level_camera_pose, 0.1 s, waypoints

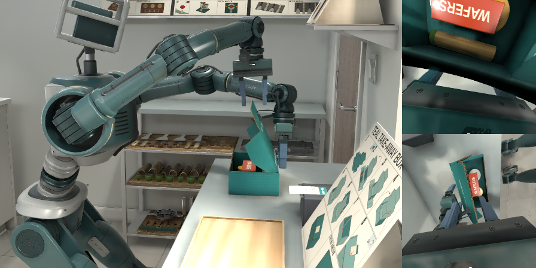R 155 223 1497, 7 100 -2, -99 7 11, 48. L 248 417 1531, -3 98 -18, 11 18 98, 99. Base. Camera 476, 0 21 98, 100 0 0
R539556624507600498401507511048 L562604633497598482511518598099 B500500500

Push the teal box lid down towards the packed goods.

R524566627507600498401508511048 L562604633498598482511518598099
